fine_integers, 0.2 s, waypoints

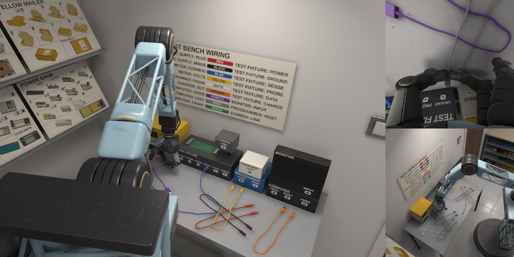R 770 51 36, 3 4 -100, 55 83 5, 0, tips 0 -15 157, 30 103 172, 0 7 159, -30 103 172. Base. Camera -403 -237 975, 85 12 -52, 15 -99 2
76978,5079,3562,8964,29893,756,0,0,-1479,15723,3034,10259,17246,0,660,15937,-3034,10267,17238,0,0,0

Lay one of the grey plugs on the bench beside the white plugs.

76963,5107,4337,8974,29908,747,0,0,-1352,15676,3034,10542,17093,0,446,15831,-3034,10550,17085,3,0,0
